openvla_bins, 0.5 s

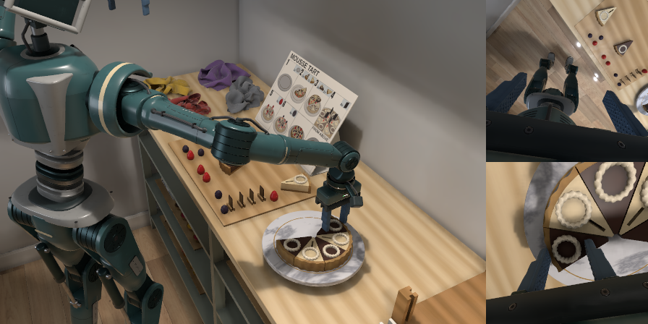R 244 160 1251, 1 83 56, -86 29 -42, 50. L -332 -448 1369, 0 82 57, 90 24 -36, 110. Base. Camera 928, 0 -82 -57

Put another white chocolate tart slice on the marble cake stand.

124 106 130 128 132 131 116 128 128 128 128 128 128 255 128 128 128
